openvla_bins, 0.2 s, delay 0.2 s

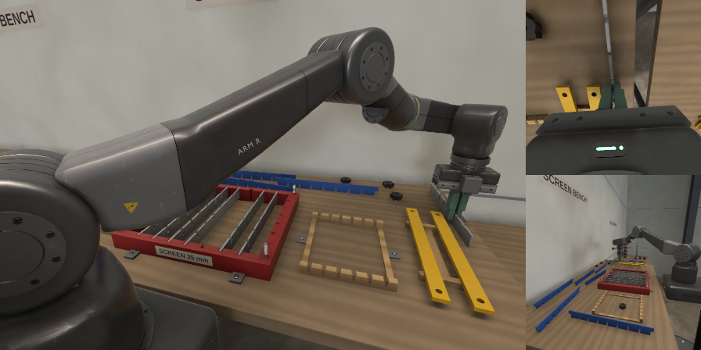R 467 97 613, 2 93 36, 95 9 -29, 4. Base. Camera 345, -2 -93 -36

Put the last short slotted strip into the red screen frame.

125 100 117 128 128 128 0 128 128 128
